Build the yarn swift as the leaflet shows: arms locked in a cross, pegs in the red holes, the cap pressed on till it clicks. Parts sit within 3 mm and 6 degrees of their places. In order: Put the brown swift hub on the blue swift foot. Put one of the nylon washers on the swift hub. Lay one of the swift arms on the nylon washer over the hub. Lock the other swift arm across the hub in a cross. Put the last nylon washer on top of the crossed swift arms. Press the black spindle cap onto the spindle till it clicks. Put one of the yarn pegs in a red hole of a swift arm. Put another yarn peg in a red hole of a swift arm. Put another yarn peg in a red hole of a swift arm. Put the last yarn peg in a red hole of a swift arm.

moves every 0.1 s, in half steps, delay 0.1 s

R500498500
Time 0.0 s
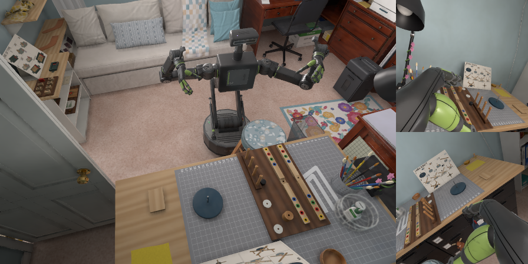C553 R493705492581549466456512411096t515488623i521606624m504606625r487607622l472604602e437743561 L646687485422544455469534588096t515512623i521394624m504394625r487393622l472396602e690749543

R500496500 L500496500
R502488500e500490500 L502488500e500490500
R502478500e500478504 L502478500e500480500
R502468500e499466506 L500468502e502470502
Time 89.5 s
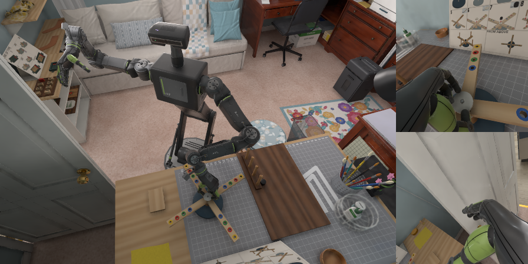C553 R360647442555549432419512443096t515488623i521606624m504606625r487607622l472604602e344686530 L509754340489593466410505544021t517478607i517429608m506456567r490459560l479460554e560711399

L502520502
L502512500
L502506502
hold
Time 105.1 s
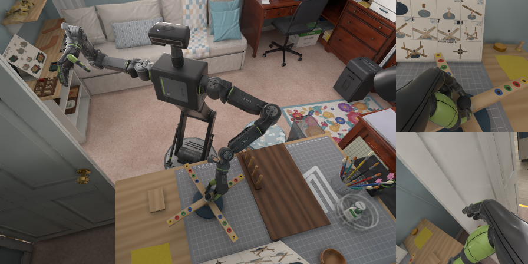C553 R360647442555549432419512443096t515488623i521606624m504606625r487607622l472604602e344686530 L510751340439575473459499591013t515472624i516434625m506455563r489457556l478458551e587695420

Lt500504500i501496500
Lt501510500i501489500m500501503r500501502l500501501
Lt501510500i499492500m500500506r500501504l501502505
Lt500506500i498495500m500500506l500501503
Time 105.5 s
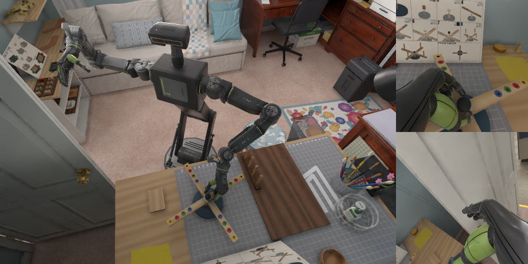C553 R360647442555549432419512443096t515488623i521606624m504606625r487607622l472604602e344686530 L510750340439575473459500591020t514478624i517429625m506456563r490458557l478458551e587695420

Lt500501500m500500506r500501506l501502503
L508490505i499499500m500501505l501502503
L519476510m500501504r500501505
L527466513r500500502l500500502
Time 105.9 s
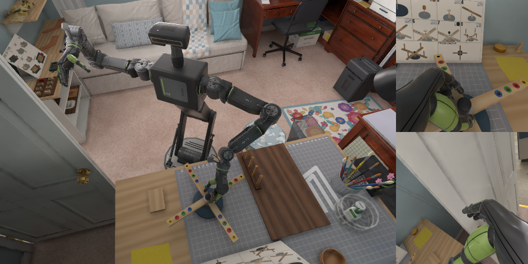C553 R360647442555549432419512443096t515488623i521606624m504606625r487607622l472604602e344686530 L511749340439575473459500591028t515483624i515424625m506456572r490459564l479461557e588694422

L527464515r500500502l500500501
L519474510m500500501l500500501
L510488505l500500501
L502496502
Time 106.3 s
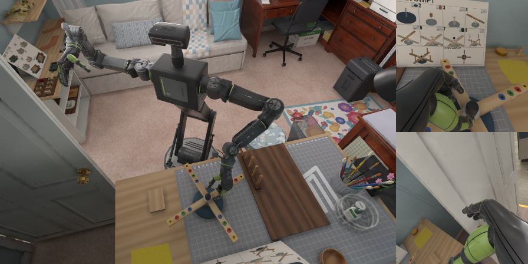C553 R360647442555549432419512443096t515488623i521606624m504606625r487607622l472604602e344686530 L516743342439575473459500591028t515483624i515424625m506457574r490460566l479462558e591691426

hold
hold
hold
hold
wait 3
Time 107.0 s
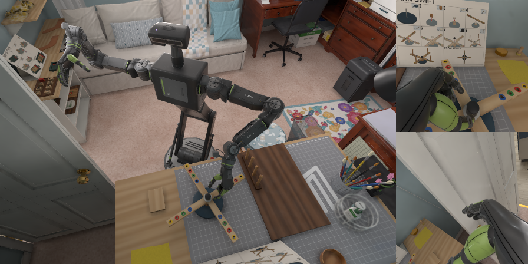C553 R360647442555549432419512443096t515488623i521606624m504606625r487607622l472604602e344686530 L516743343439575473459500591028t515483624i515424625m506457574r490460566l478461559e591691427

L502500502
Le500502500
Re500496504 Le500502500
Le500502500
Le500500500
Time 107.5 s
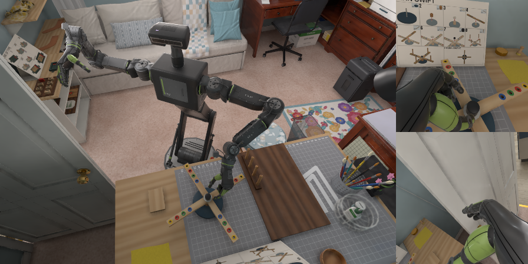C553 R360647442555549432419512443096t515488623i521606624m504606625r487607622l472604602e344686530 L516743343439575473459500591028t515483624i515424625m506457574r490460566l478461559e591691427

L502498500e500500500
Le500500500
Le500500500
L502498502500498502500e500500500
Le500500500
